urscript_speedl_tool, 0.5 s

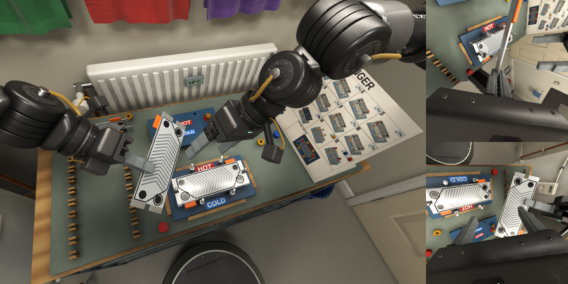R 35 385 191, -51 84 -17, -74 -53 -41, 88. L -93 412 155, 70 71 -8, 69 -70 -18, 3. Base. Camera 638, 10 87 48, 99 -12 0

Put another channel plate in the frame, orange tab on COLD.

speedl(in_tool([-0.018, 0.027, 0.024, -0.15, -0.18, 0.52]), a=5) # right
rq_move(50) # right
speedl(in_tool([0.002, 0.091, 0.062, -0.20, 0.34, -0.48]), a=5) # left
rq_move(255) # left
set_base([0.000, 0.000, 0.000])
